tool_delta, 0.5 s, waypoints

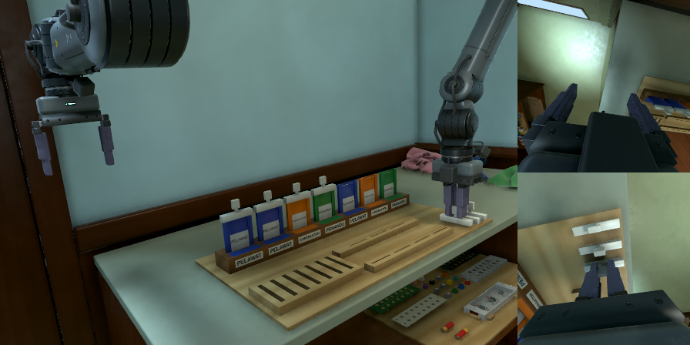R 443 308 848, 0 100 0, 57 0 -82, 16. L -341 90 677, 0 100 0, 82 0 57, 94. Base. Camera 349, -2 20 98, 100 9 0

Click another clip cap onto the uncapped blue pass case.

R458444444500500556484 L500500500 B500500500
